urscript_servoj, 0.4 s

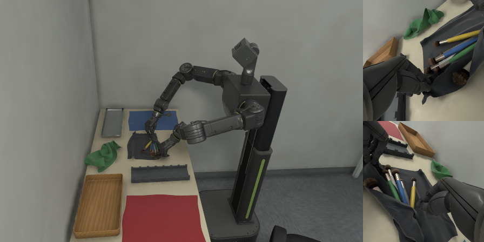R joints 87 47 -121 94 83 -14 14, 543 -157 62, -2 16 -99, 78 63 9, 0, tips 10 41 103, 17 40 105, 3 43 106, -10 42 102, -23 43 92. L joints 82 15 -120 103 36 -75 123, 477 8 35, 1 -6 -100, -98 -22 0, 0, tips 12 -35 105, 18 -45 106, 2 -43 106, -11 -38 102, -23 -40 92. Torso joints 737. Base. Camera 636 1297 1069, -16 -84 -52, -99 14 7
servoj([1.5116, 0.8272, -2.1058, 1.6413, 1.4486, -0.2531, 0.2394]) # right
rq_move(255) # right
set_thumb([0.010, 0.041, 0.103]) # right
set_index([0.017, 0.040, 0.105]) # right
set_middle([0.003, 0.043, 0.106]) # right
set_ring([-0.010, 0.042, 0.102]) # right
set_little([-0.023, 0.043, 0.092]) # right
servoj([1.4244, 0.2565, -2.0871, 1.7968, 0.6200, -1.3061, 2.1425]) # left
rq_move(255) # left
set_thumb([0.012, -0.035, 0.105]) # left
set_index([0.018, -0.045, 0.106]) # left
set_middle([0.002, -0.043, 0.106]) # left
set_ring([-0.011, -0.038, 0.102]) # left
set_little([-0.023, -0.040, 0.092]) # left
set_torso([0.737])
set_base([0.000, 0.000, 0.0000])

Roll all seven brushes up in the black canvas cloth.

servoj([1.5138, 0.8363, -2.0998, 1.6555, 1.3947, -0.2624, 0.2998]) # right
set_thumb([0.012, 0.039, 0.103]) # right
set_index([0.019, 0.041, 0.105]) # right
set_middle([0.003, 0.042, 0.105]) # right
servoj([1.4298, 0.2562, -2.0848, 1.7983, 0.6269, -1.3046, 2.1319]) # left
set_thumb([0.016, -0.068, 0.088]) # left
set_index([0.016, -0.026, 0.097]) # left
set_middle([0.004, -0.033, 0.101]) # left
set_base([0.000, 0.000, -0.0003])
